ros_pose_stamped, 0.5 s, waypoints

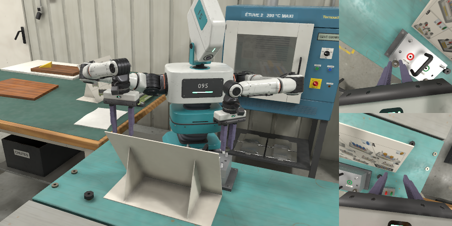R 400 -381 1123, 0 0 -100, -37 -93 0, 57. L 399 54 1028, -1 0 -100, 27 -96 0, 25. Base. Camera 1473 -348 1622, -92 13 -37, 14 99 1
right_pose: {position: {x: 0.3996, y: -0.3807, z: 1.1225}, orientation: {x: 0.982, y: -0.187, z: 0.002, w: 0.002}}
right_gripper: {position: 0.0573}
left_pose: {position: {x: 0.3987, y: 0.0542, z: 1.0280}, orientation: {x: 0.991, y: 0.134, z: -0.003, w: 0.000}}
left_gripper: {position: 0.0254}
base: {forward: 0.0000, left: 0.0000, turn_left: 0.000}

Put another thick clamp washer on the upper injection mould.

right_pose: {position: {x: 0.3994, y: -0.3807, z: 1.1226}, orientation: {x: 0.982, y: -0.187, z: 0.001, w: 0.002}}
left_pose: {position: {x: 0.4033, y: 0.0553, z: 1.0230}, orientation: {x: 0.991, y: 0.134, z: 0.000, w: 0.000}}
left_gripper: {position: 0.0158}
